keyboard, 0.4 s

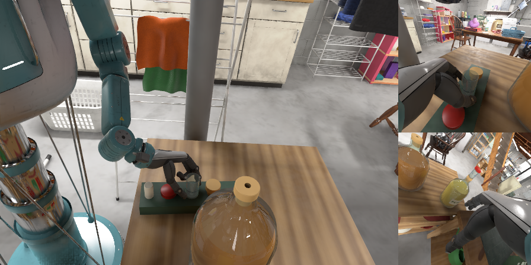R -258 287 155, 0 100 0, 76 0 -65, 96, tips 15 -12 123, 21 106 124, 4 106 125. L 19 566 451, 54 71 -46, -65 0 -76, 25, tips 15 -19 124, 15 -74 125, 6 -43 74. Base. Camera 622, 5 64 77, 100 -7 0

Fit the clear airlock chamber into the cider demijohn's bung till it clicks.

L> x7 thumb 0 -5 0 index 0 5 -1
